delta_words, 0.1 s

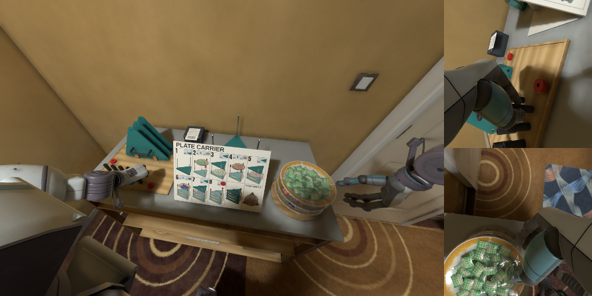R 460 500 268, -58 71 41, 59 71 -40, 48, tips 22 24 153, 30 92 155, 6 93 154. L -424 650 414, -40 85 33, -63 0 -77, 1, tips 21 -42 153, 24 -74 155, 9 -54 87. Base. Head 22 46. Camera 709, 0 72 70, 100 0 0

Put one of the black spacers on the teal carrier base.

R right 0 close 1t500500500i500500500m500500500 L right 4 up 32 away 4 tipaway 0 close 1t501491497i501510497m500500496 B500500500
